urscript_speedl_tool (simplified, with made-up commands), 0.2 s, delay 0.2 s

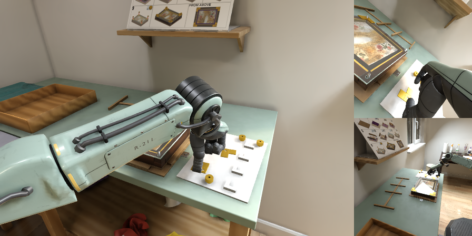R 61 380 473, 1 100 0, 39 0 92, 29, tips 22 23 129, 22 89 131, 8 52 90, -14 48 80. Base. Camera 411, -2 46 89, 100 3 0

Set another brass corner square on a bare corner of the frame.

speedl(in_tool([0.003, -0.003, 0.076, 0.00, 0.00, 0.00]), a=5)
rq_move(191)
set_thumb([0.000, 0.000, 0.000])
set_index([0.000, 0.000, 0.000])
set_middle([0.000, 0.000, 0.000])
set_ring([0.000, 0.000, 0.000])
set_base([0.000, 0.000, 0.00])
